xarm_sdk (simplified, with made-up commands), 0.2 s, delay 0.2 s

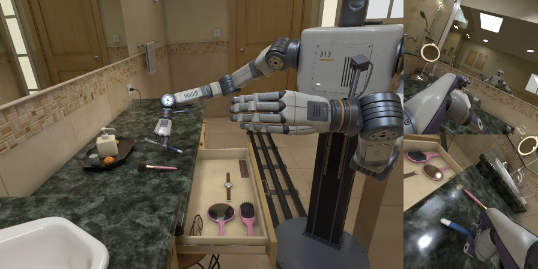R 328 -664 176, 7 -11 -99, 83 56 0, 1, tips 18 34 106, 18 57 108, 7 44 67, -10 41 60, -21 41 53. L 621 -49 550, -3 -96 -26, -89 15 -42, 96, tips 15 12 123, 21 -106 124, 4 -106 125, -13 -107 122, -28 -104 102. Base. Camera 1070 184 713, -71 -59 -39, -62 78 -5
right.set_servo_cartesian([328.3, -663.8, 175.6, -179.9, 7.8, 124.2])
right.set_gripper_position(10)
right.move_thumb(17.8, 34.0, 106.2)
right.move_index(18.4, 56.7, 108.4)
right.move_middle(6.6, 43.6, 66.9)
right.move_ring(-10.1, 41.4, 59.6)
right.move_little(-21.4, 40.9, 53.3)
left.set_servo_cartesian([621.2, -49.3, 549.7, -121.9, -60.2, -153.7])
left.set_gripper_position(850)
left.move_thumb(15.0, 12.0, 123.1)
left.move_index(21.1, -105.6, 124.2)
left.move_middle(4.0, -106.2, 125.3)
left.move_ring(-12.6, -106.9, 121.5)
left.move_little(-28.1, -104.4, 102.2)
base.move(0.0, 0.0, 0.0)

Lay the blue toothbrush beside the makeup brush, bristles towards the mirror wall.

right.set_servo_cartesian([330.1, -663.5, 144.9, -180.0, 14.5, 124.8])
right.set_gripper_position(2)
right.move_thumb(17.9, 35.8, 104.9)
right.move_index(18.4, 54.7, 107.5)
right.move_middle(6.4, 43.8, 66.7)
right.move_ring(-10.2, 41.5, 59.8)
right.move_little(-21.6, 41.2, 53.4)
left.set_servo_cartesian([620.9, -49.2, 549.9, -121.9, -60.2, -153.7])
base.move(-0.1, -0.1, 0.0)
